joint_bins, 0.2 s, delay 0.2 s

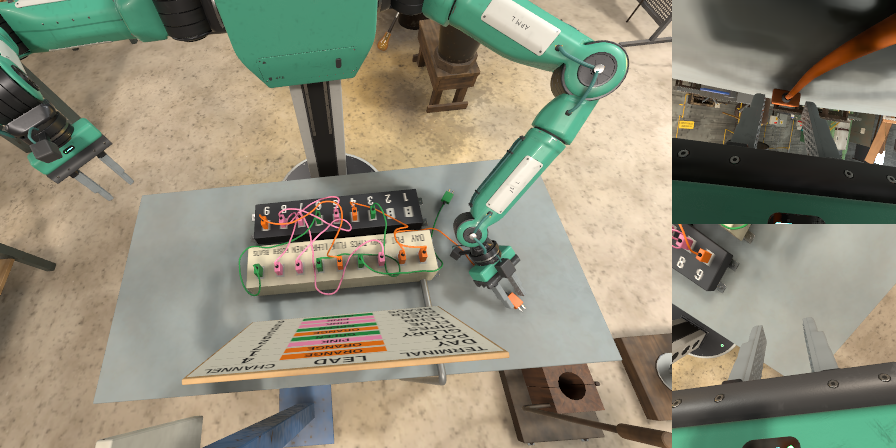R joints 103 89 -89 126 100 -86 -6, 435 -404 325, 18 19 -97, 69 -72 -1, 38. L joints 77 48 -123 91 7 -66 -53, 681 438 20, 72 48 -50, -56 83 -1, 38. Torso joints 689. Camera 818 36 818, -44 -2 -90, 9 99 -7

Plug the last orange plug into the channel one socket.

128 128 128 128 128 128 128 88 128 128 128 127 128 128 128 88 128
